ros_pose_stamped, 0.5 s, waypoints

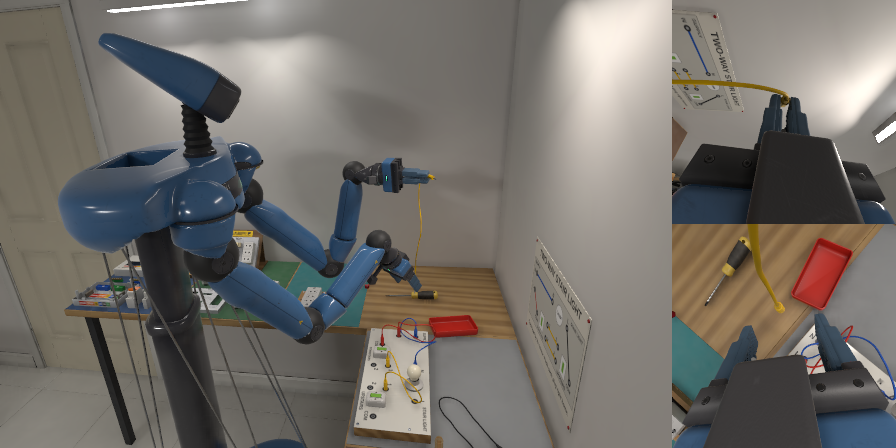R 579 172 198, 46 34 -82, 59 -81 0, 70. L 620 143 559, 88 -48 1, -7 -10 99, 10. Base. Camera 332 -1032 888, 2 93 -36, 100 -4 -6
right_pose: {position: {x: 0.5788, y: 0.1721, z: 0.1984}, orientation: {x: -0.907, y: -0.296, z: -0.284, w: 0.093}}
right_gripper: {position: 0.0705}
left_pose: {position: {x: 0.6196, y: 0.1433, z: 0.5594}, orientation: {x: 0.625, y: 0.322, z: 0.399, w: 0.589}}
left_gripper: {position: 0.0101}
base: {forward: 0.0000, left: 0.0000, turn_left: 0.000}

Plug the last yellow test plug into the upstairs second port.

right_pose: {position: {x: 0.5996, y: 0.1947, z: 0.1804}, orientation: {x: -0.909, y: -0.295, z: -0.281, w: 0.092}}
right_gripper: {position: 0.0425}
left_pose: {position: {x: 0.6199, y: 0.1434, z: 0.5593}, orientation: {x: 0.625, y: 0.321, z: 0.399, w: 0.589}}
left_gripper: {position: 0.0001}
base: {forward: 0.0001, left: 0.0000, turn_left: 0.000}
